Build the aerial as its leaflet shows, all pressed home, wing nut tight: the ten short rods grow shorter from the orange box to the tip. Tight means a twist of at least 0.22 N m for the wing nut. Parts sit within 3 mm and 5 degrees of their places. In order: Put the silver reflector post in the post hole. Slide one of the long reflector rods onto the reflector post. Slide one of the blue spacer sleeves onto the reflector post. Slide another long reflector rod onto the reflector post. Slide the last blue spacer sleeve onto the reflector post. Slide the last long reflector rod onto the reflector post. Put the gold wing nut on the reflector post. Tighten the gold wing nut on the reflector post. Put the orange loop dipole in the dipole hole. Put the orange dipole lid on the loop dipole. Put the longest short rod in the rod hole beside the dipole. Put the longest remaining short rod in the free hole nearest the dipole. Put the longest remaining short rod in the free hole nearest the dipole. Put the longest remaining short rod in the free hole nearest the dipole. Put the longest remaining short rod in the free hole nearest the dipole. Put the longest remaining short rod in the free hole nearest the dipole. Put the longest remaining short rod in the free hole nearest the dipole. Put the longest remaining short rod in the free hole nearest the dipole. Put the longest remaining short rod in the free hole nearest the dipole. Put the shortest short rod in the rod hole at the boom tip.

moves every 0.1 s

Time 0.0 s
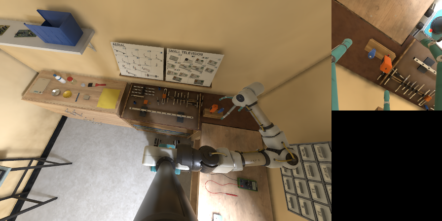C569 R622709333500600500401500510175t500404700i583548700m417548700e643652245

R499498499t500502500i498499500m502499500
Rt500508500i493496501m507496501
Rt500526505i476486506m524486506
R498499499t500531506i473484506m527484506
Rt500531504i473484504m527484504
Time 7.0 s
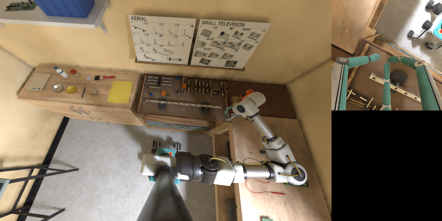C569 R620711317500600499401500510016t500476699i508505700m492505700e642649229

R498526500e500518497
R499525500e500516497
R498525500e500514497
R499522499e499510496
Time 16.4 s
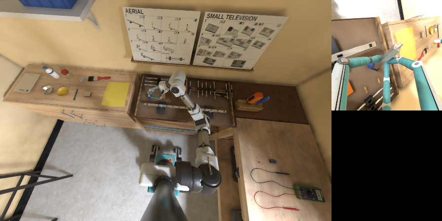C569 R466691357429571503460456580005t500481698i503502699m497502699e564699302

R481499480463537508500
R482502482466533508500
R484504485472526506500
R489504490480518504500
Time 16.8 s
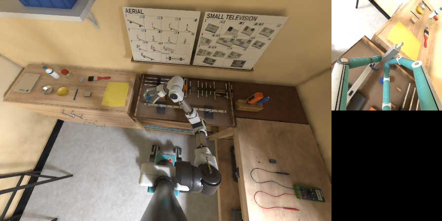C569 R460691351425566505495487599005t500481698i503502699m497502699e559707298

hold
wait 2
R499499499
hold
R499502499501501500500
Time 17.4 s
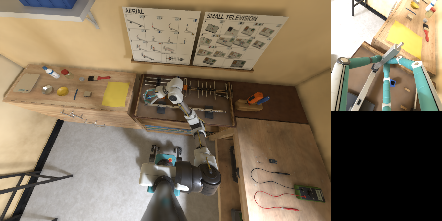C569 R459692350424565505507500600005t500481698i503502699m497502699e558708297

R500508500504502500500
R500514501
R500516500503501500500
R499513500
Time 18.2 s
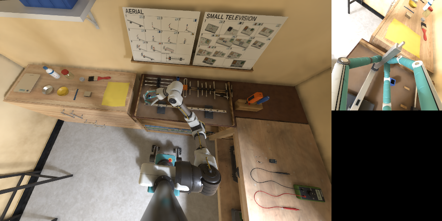C569 R459696351423563509509496600005t500482697i504502699m498502699e559712295

hold
hold
R498499499
R498492499
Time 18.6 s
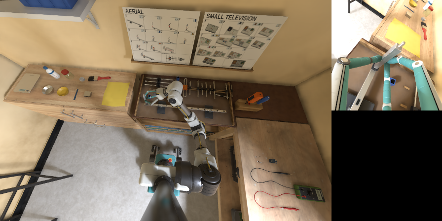C569 R459695351424564509509496600005t500482697i504502699m498502699e559712295

R498491499
hold
hold
hold
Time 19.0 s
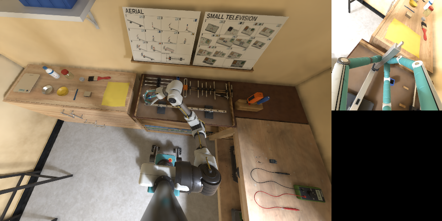C569 R459693351424565509509496600005t500481697i504502699m498502699e559710296

hold
R499503499500501500500
R499508499499502500500
R499512500
R500512500
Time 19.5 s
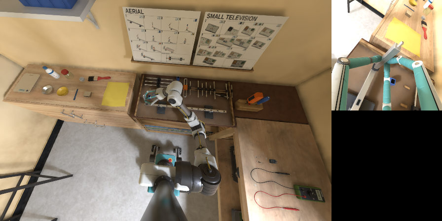C569 R459696351424565510510497599005t500481697i504502699m498502699e559712295

hold
R499506499
hold
hold
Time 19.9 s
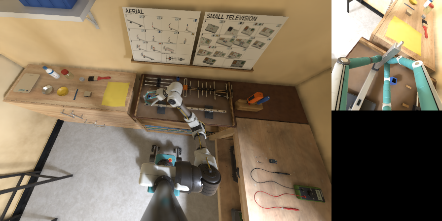C569 R459698351424565510511497599005t500481697i504502699m498502699e560713294

R499505499t500539482i449471462m548471463
R499510499t500542480i447470459m551470460
R499515499i446470458
R498518500i446469458m551469460
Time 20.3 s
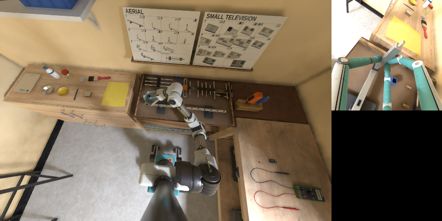C569 R459698352424564511511496599004t500483697i505502700m499503698e560714294

R498518500
R498514500
R497503500
R497493500i443469457m547469462
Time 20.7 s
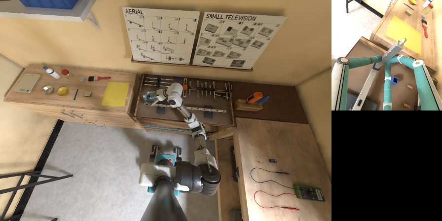C569 R459699352424564510511497599006t500482697i507502700m502502697e559714293

R497491500
hold
hold
hold
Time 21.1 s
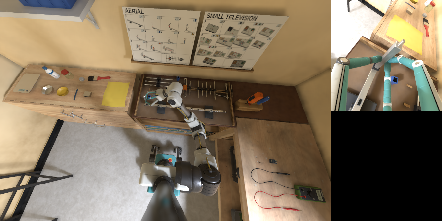C569 R459699351425565510511497599005t500482697i506502700m501502697e559713293

Rt500482500i502503500m492502502
Rt500483500
Rt500483500i501503500
Rt500488501m496502501
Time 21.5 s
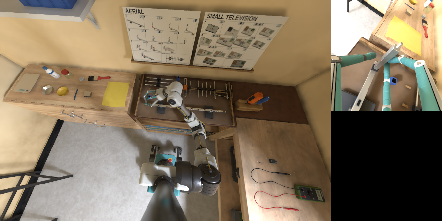C569 R459697351425565510510497599022t500464697i507504700m494504699e560712294

Rt500499501m496501501
Rt500504501
Rm499500501
Rt500503500m501500500
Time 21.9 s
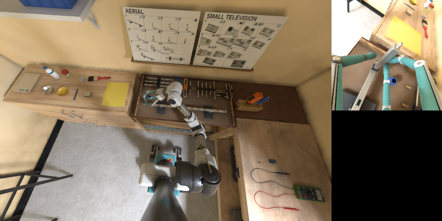C569 R459697351424565510510497599022t500467698i507504700m491505700e560712294

hold
Rt500501500
hold
Rm501499500
hold
R500498499
R507492502500499500500
R515487505502497499500
R519488511508488495500e508480513
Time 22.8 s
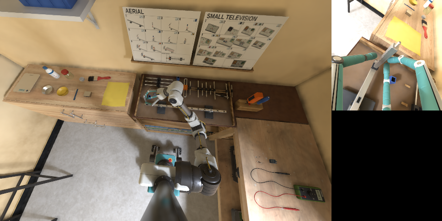C569 R461695352424565509509497599021t500467698i507504700m492504700e561711295

R517495514515478490500t500498501
R513502520522467487500
R512506523526459486500
R511509525528455486500t500499501
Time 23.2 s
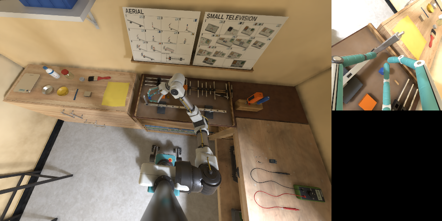C569 R467696357432573501476476594022t500465699i507504700m492504700e563701302

R510509525529453488500
R508511525530452489500e501455520
R507512525530452491500e499457518
R506513526529452491500
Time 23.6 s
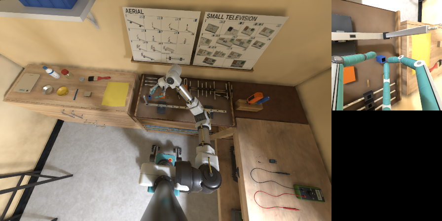C569 R471700364443582493433458561022t500465700i507504700m492504700e563686309

R505513526528452492500
R504514526528451492500
R504514526528451493500
R504514526527450493500
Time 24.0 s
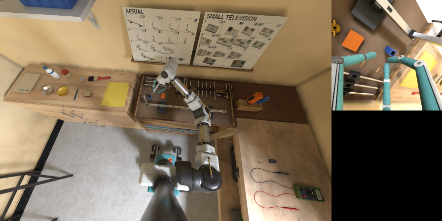C569 R474706375457590492410456493022t500465700i507504700m492504700e558676313

R503514525526450492500
R503515525526450491500
R503514524525450490500
R504514525525450490500
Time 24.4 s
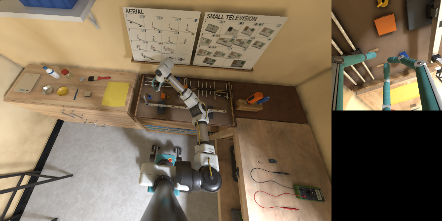C569 R477712384469595497430475433022t500465700i507504700m492504700e552670315

R504513524523452489500
R504511520520459490500
R504508515515468491500
R502504508510480494500
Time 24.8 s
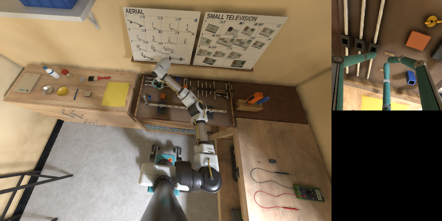C569 R479717392479598507470500405022t500465700i507504700m492504700e549667315

hold
hold
hold
hold
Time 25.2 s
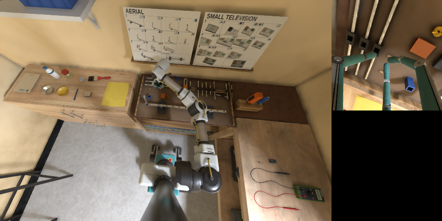C569 R480717393481598510479505402022t500465700i507504700m492504700e549667315

R499510504500501500500
R499520509
R498527512
R498525511
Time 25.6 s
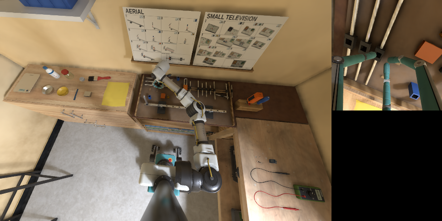C569 R479722396481598509478505403022t500465700i507504700m492504700e546668315

R498516506
hold
hold
hold
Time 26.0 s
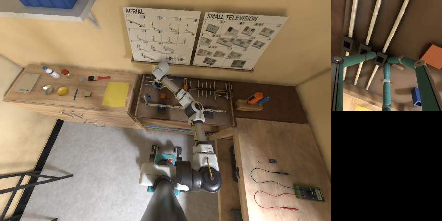C569 R479727398481598510478505403022t500464700i507504700m492504700e544669315

hold
Rt500505500i495497500m505497500
hold
Rt500505500
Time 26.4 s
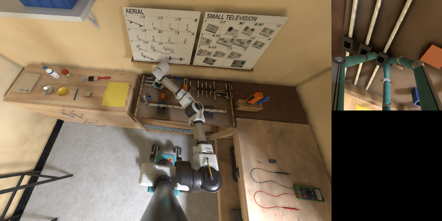C569 R479727398481598510478505403017t500468700i505503701m494503701e544669315

R500497499t500504499i494497497m507496497
R501489497500501500500t500512497i484491492m516491492
R503479492499503500500t500520494i476486486m525486486
R502470480496509501500t500521494i475486486m527485485e515491502
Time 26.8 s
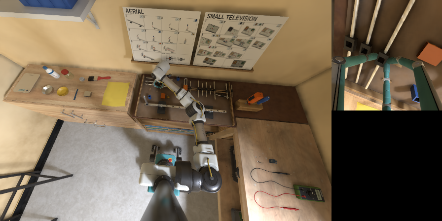C569 R480723397481598510476505403013t500470699i503502699m496502700e546668315

R501465466493515502500t500521494i474485486m527485485
R498457456490521504500
R496448452489523505500
R493440453490524506500e522482500
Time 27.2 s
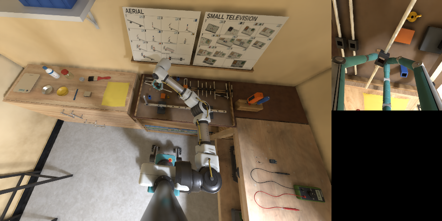C569 R479708382478598504454494411013t500471698i503502699m496502700e554667315

R490436455491525506500e524467501
R486434458493526505500e521458501
R482434460494528503500e512452501
R476438462495530501500e500450501
